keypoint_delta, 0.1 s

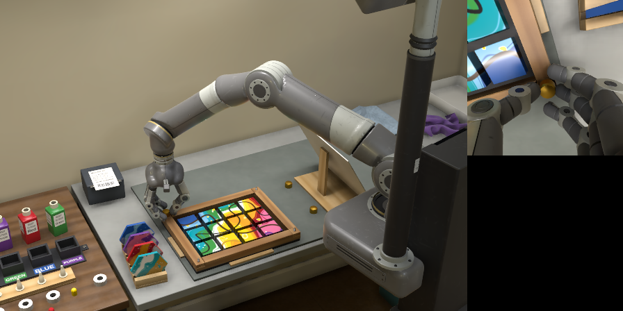R -212 1296 1798, 0 100 0, -100 0 -9, 19, tips 0 -18 175, 30 11 175, 0 23 179, -30 9 175. Base. Camera 1363, 0 52 85, 100 1 0

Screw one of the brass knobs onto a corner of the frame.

R499500498483500488517500512t500510496i500502500m500486496r500501501 B500500500
